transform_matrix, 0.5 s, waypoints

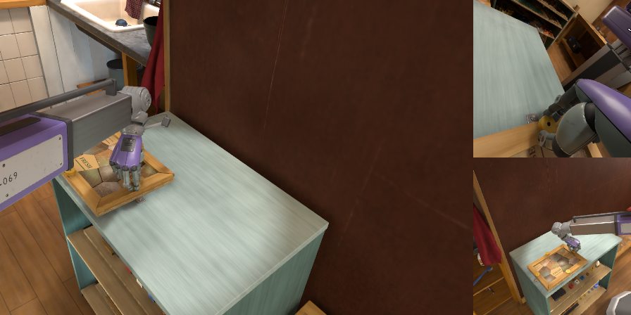R 471 408 51, 0 0 -100, -54 -84 0, 21, tips 15 27 122, 24 62 123, 6 64 123, -8 28 65, -16 31 56. Base. Camera 274 -362 719, 46 67 -58, 86 -50 10
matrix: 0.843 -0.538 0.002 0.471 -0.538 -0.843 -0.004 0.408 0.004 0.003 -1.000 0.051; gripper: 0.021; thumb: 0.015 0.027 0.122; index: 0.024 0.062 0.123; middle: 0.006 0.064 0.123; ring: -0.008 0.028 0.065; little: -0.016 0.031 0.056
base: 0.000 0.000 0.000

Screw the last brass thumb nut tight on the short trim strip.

matrix: 0.979 -0.202 0.002 0.472 -0.202 -0.979 0.002 0.409 0.001 -0.002 -1.000 0.051; gripper: 0.026; thumb: 0.015 0.024 0.122; index: 0.024 0.065 0.123; middle: 0.006 0.066 0.124; ring: -0.008 0.027 0.065; little: -0.016 0.031 0.058
